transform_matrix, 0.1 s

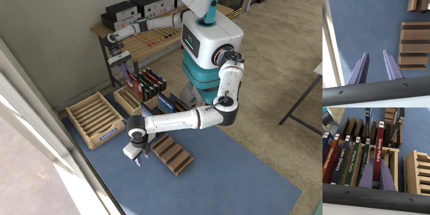R 474 -56 953, -27 63 -73, 92 39 0, 14. L 538 440 928, 0 0 -100, -85 -52 0, 38. Base. Camera 565 794 1693, -20 -61 -77, -95 32 -1
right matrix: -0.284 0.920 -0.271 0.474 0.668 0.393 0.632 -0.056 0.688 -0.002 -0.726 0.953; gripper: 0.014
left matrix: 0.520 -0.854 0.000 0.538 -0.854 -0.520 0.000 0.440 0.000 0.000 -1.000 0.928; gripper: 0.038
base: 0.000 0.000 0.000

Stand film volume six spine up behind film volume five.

right matrix: -0.286 0.919 -0.273 0.474 0.668 0.395 0.631 -0.054 0.688 -0.002 -0.726 0.944; gripper: 0.010
